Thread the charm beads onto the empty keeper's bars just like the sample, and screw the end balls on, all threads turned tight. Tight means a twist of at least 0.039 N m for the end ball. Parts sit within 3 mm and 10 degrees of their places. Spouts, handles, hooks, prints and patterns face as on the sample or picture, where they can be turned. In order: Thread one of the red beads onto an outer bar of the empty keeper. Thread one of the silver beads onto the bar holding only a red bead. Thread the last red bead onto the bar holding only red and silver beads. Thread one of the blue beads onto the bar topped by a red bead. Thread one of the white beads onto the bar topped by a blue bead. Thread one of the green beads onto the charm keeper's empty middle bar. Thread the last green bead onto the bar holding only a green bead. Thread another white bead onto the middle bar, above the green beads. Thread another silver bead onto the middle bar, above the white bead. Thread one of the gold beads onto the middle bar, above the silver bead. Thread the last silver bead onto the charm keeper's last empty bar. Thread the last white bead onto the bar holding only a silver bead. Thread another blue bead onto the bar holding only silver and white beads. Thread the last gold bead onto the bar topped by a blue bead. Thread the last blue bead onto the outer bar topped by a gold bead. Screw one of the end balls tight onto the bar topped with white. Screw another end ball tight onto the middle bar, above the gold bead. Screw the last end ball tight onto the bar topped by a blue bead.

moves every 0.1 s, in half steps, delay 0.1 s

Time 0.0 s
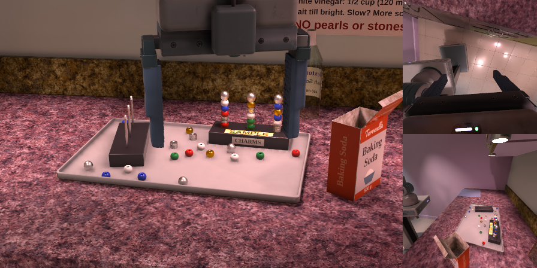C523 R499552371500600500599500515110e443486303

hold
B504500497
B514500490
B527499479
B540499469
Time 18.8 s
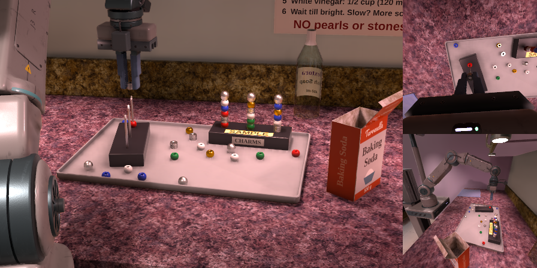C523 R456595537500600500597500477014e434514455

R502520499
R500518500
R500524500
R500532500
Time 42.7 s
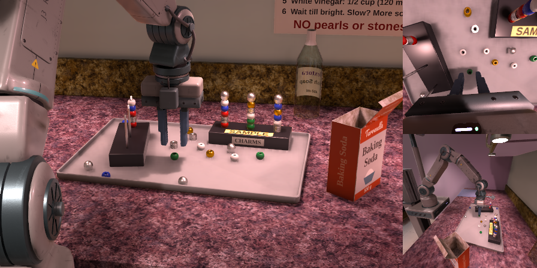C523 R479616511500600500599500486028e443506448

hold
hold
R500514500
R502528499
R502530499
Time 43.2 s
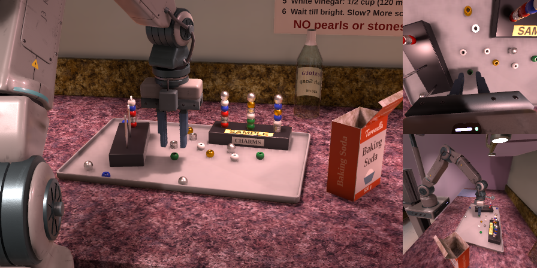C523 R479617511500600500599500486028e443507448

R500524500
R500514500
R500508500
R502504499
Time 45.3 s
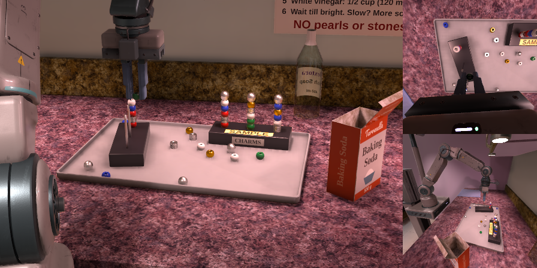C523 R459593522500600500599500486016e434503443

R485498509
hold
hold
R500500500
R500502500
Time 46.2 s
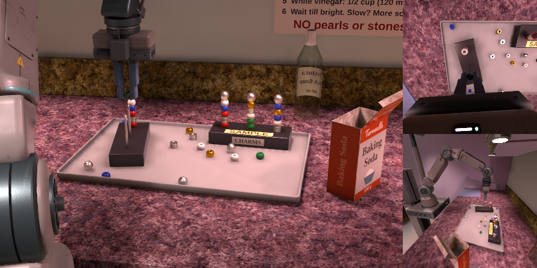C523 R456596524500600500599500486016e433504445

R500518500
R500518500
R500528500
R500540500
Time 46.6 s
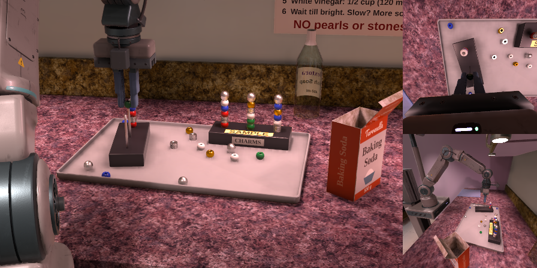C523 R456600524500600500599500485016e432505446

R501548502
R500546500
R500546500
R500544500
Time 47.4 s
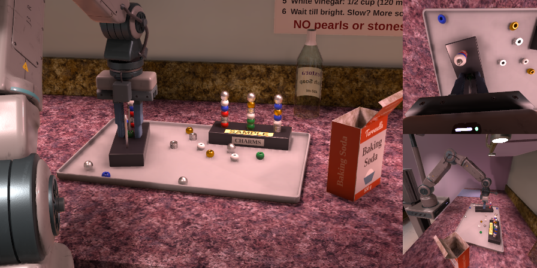C523 R456616524500600500599500485028e433511452

hold
R500496500
R500486500
R500470500
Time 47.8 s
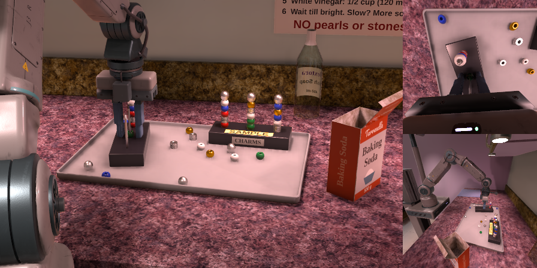C523 R456615524500600500599500485028e433511452

R502446499
R502428499
R508432498e497480476
R519446496
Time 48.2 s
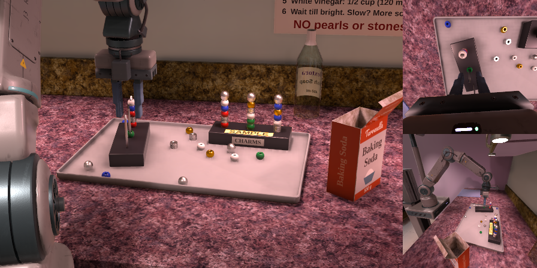C523 R456603524500600500599500485028e433507448

R548468490
R577488484
R594506481
R596516482
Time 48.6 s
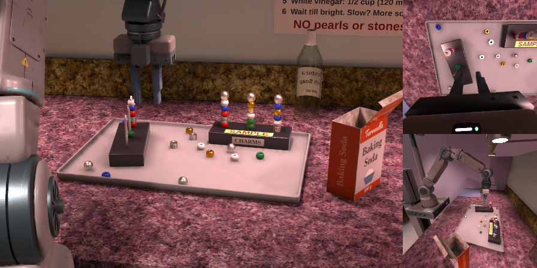C523 R469597521500600500599500485028e437505446

R598522481
R598526481
R597530479
R595532480
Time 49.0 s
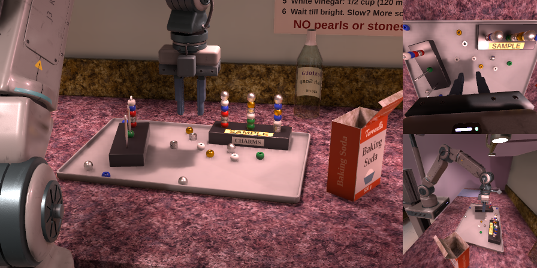C523 R490602517500600500599500485028e447507448

R595534480
R594534481e547530521
R587536482
R578536486
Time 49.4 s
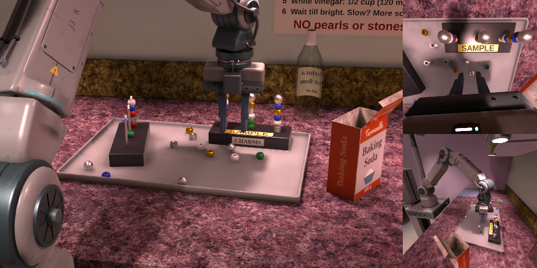C523 R511610513500600500599500485028e458512452

R555530490500502500500
R533520492
R512510497
hold
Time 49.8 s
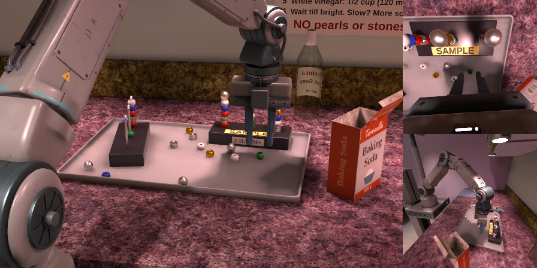C523 R521616511500600500599500484028e466518454

R500500500
hold
R500502500
R500514500
R500526500
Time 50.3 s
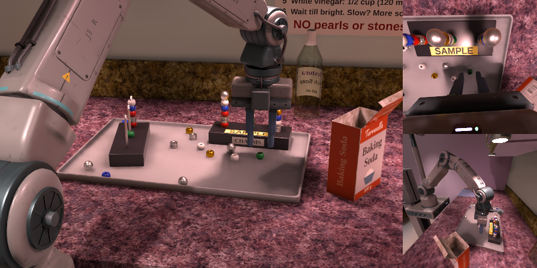C523 R521616511500600500599500484028e466518454

R500528500
R499524498
R499516498
R500510500
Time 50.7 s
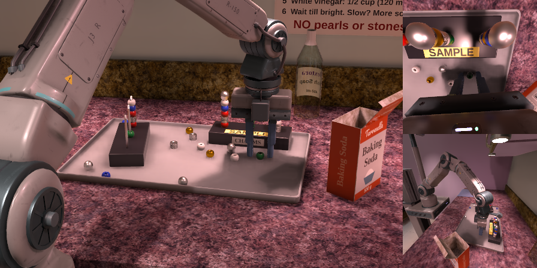C523 R521622511500600500599500484028e467520456

hold
hold
R500498500500500500484
hold
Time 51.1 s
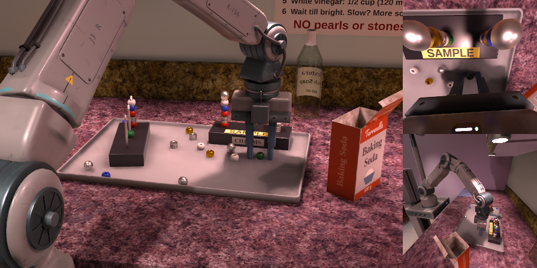C523 R521623511500600500599500484028e467521456

R500500500
hold
R500498500
R500486500500500500496
R496468500
R473450505
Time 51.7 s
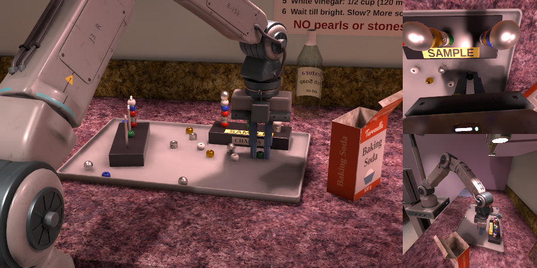C523 R521622511500600500599500484015e467520456

R445440510
R420440515
R408446518
R404454518
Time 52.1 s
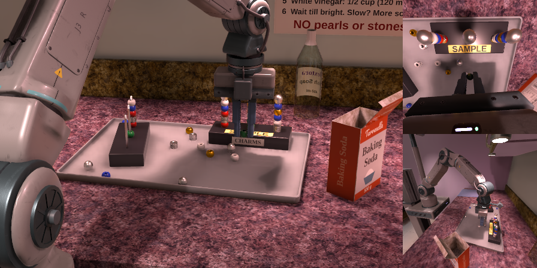C523 R511610513500600500599500484015e459513452

R402458519e440472482
R398462521e441478484
R397464522
R397468520
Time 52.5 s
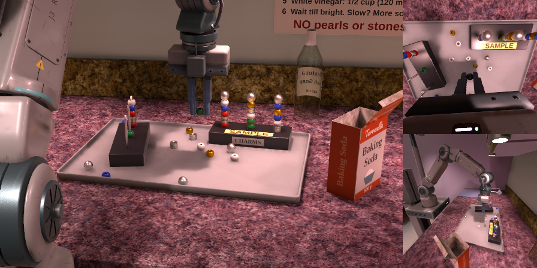C523 R489600517500600500599500484015e447507448

R397470520
R400474520
R407478521
R431490513
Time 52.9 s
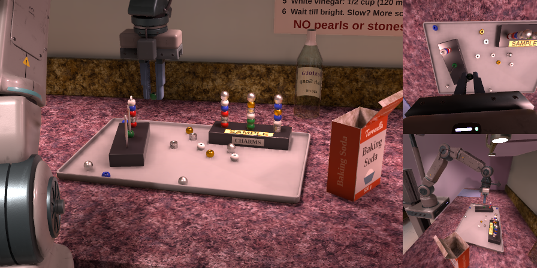C523 R467594521500600500599500484015e437504444

R457500507
R481502504
hold
hold
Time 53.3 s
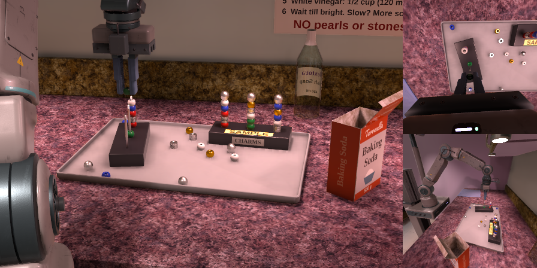C523 R456592523500600500599500484015e433503444

hold
hold
R500512500
R500524500
R501526502
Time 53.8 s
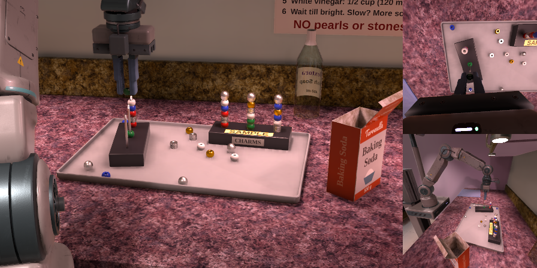C523 R456593523500600500599500484015e433504444

R503522501502500499500
R502518499
R500518500
R500526500
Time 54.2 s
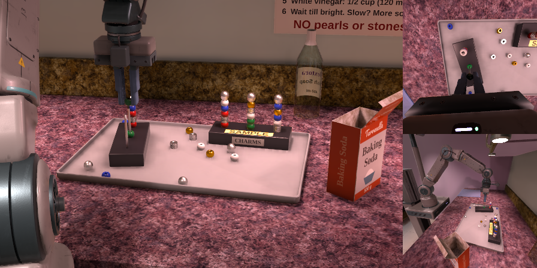C523 R456598524500600500599500484015e433505446

R500534500
R500538500
R500536500e493514516
R500536500
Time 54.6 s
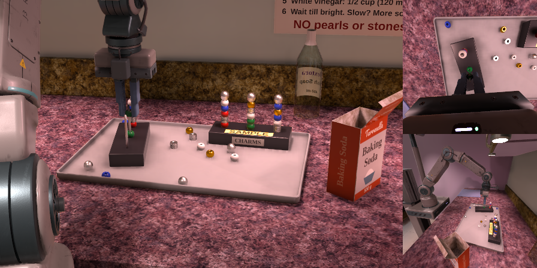C523 R456605524500600500599500484015e433507448

R500536500
R500524500
R500512500500500500513
hold
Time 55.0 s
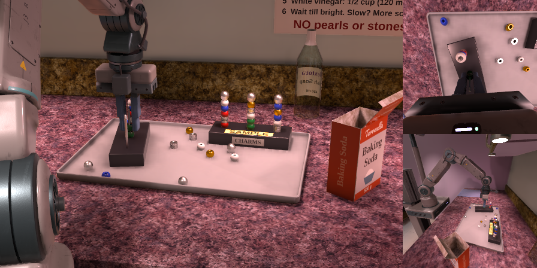C523 R456612524500600500599500484015e432509451

hold
hold
R500496500
R500484500
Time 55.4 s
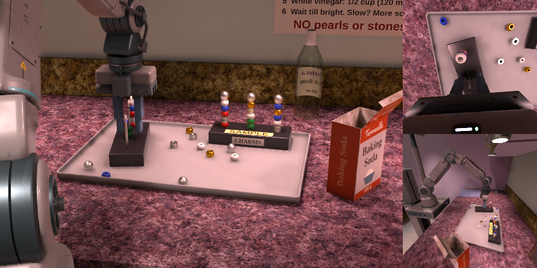C523 R456613524500600500599500484028e432510451

R500468500
R502444499
R506428499
R525434499
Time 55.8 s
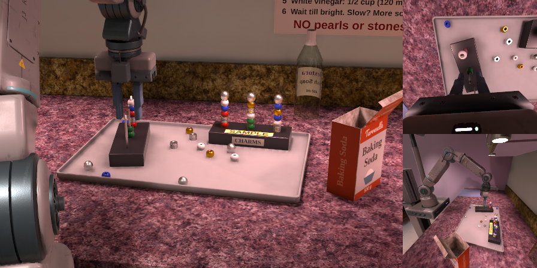C523 R456604524500600500599500484028e432507448

R550456498500502500500
R580488497498506501500
R597514498498508501500
R601536498500508500500
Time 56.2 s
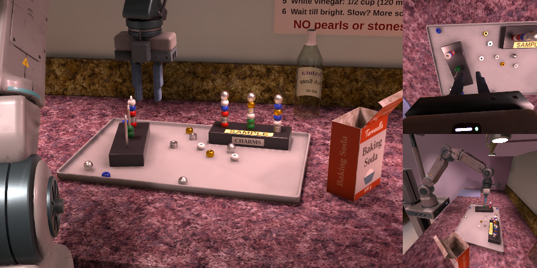C523 R469597523500600500598500482028e437505446

R596550496500508500500
R580562497500508500500
R563570500502506499500
R538558498502504499500e515530526
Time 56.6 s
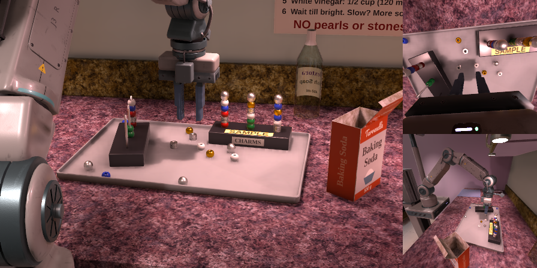C523 R488608523500600500597500476028e447512453

R516540500e504520519
R503518501
R500506500
hold
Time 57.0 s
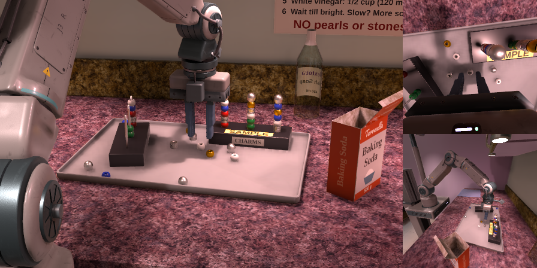C523 R492616523500600500597500475028e449516457

hold
hold
R502514499
R501528497
R500530500
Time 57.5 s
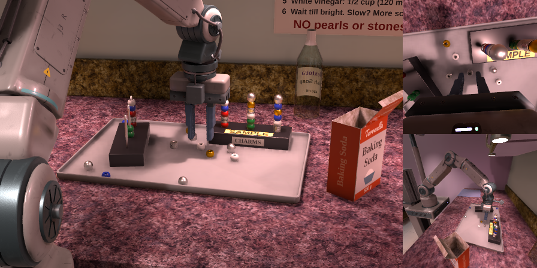C523 R492618522500600500597500475028e449516457

R500524500
R500516500
R500510500
hold
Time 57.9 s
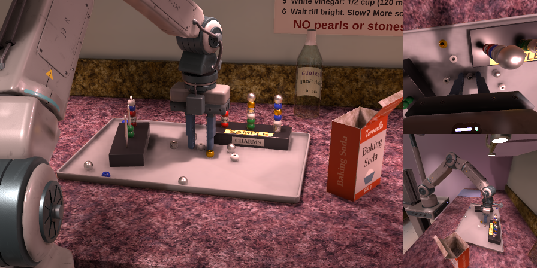C523 R492622523500600500597500475028e450519459

hold
R500500500500500500484
hold
hold
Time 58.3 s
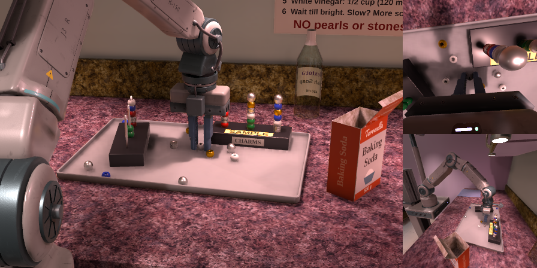C523 R492623523500600500597500475016e450519459

hold
R500496500500500500495
R500486500
R497470499
R481446500
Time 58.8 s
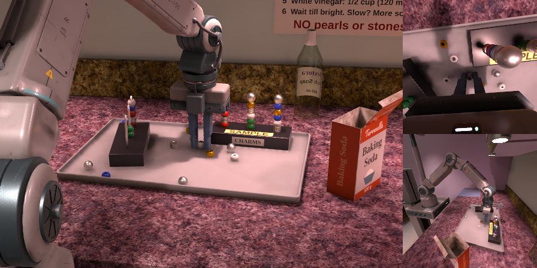C523 R492621523500600500597500475016e450518459

R462430499
R440426501
R425430503
R416436504
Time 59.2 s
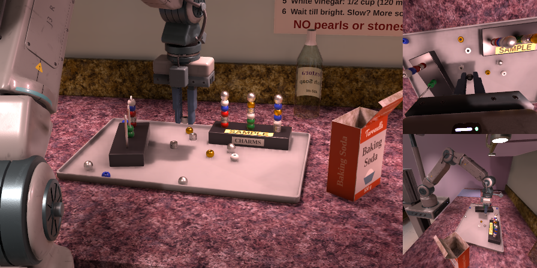C523 R482606523500600501597500475016e445511453

R412442501
R413452503
R419462505
R440478501498500501500
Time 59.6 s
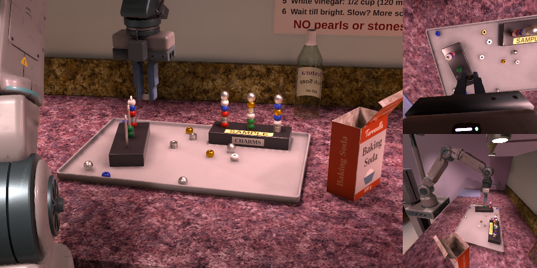C523 R463594523500600501597500475016e436505446

R463492501
R484500500
R494500501
hold
